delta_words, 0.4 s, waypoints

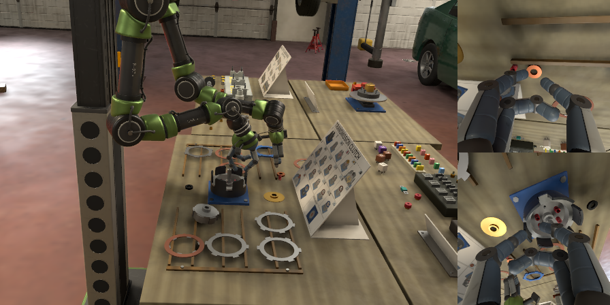R 80 698 1495, -5 98 21, -97 -10 23, 0, tips 0 -19 145, 12 17 147, -12 -21 97. L 247 773 1718, 18 98 -10, 9 9 99, 0, tips 0 19 146, 12 -17 147, -12 22 97. Base. Camera 1650, 2 40 92, 100 -5 0

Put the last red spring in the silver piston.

R right 47 down 39 near 84 tipaway 0 open 1t500500500i500500500m500500500 L right 6 down 4 near 50 cw 2 open 1t500500500i500500500m500499499 B500500500
